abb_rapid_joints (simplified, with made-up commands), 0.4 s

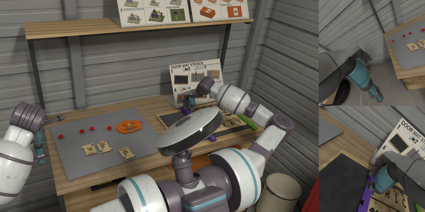R joints 118 70 -71 103 69 -71 35, 791 -435 84, 0 -1 -100, 100 -3 0, 22, tips 21 37 153, 30 79 154, 6 80 155. L joints 29 85 60 130 90 -110 46, 455 476 304, 0 1 -100, -97 -26 0, 119, tips 21 14 152, 30 -130 154, 6 -130 154. Torso joints 282. Base. Camera -449 439 1021, 75 -40 -53, -44 -90 6
T_ROB_R: MoveAbsJ [118.4,70.5,-71.1,103.1,69.1,-71.4,34.7], v10, fine, tool0;
T_ROB_R: g_MoveTo 22.2;
T_ROB_R: Set_thumb [20.9,36.9,152.8];
T_ROB_R: Set_index [29.6,79.0,154.5];
T_ROB_R: Set_middle [5.6,79.9,154.5];
T_ROB_L: MoveAbsJ [28.7,85.1,60.0,129.6,90.0,-110.4,46.1], v10, fine, tool0;
T_ROB_L: g_MoveTo 119.0;
T_ROB_L: Set_thumb [21.4,13.5,151.9];
T_ROB_L: Set_index [29.9,-129.6,153.6];
T_ROB_L: Set_middle [5.8,-130.1,154.5];
Set_torso [282.0];
Set_base [0.0,0.0,0.0];

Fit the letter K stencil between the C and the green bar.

T_ROB_R: MoveAbsJ [119.3,65.2,-72.2,110.4,65.1,-76.3,46.3], v300, fine, tool0;
T_ROB_R: g_MoveTo 22.3;
T_ROB_R: Set_thumb [21.1,37.0,152.8];
T_ROB_R: Set_index [29.6,79.1,154.5];
T_ROB_R: Set_middle [5.6,80.0,154.5];
T_ROB_L: MoveAbsJ [28.7,84.9,60.0,129.8,89.8,-110.4,46.1], v10, fine, tool0;
Set_torso [283.1];
Set_base [0.0,0.1,0.0];
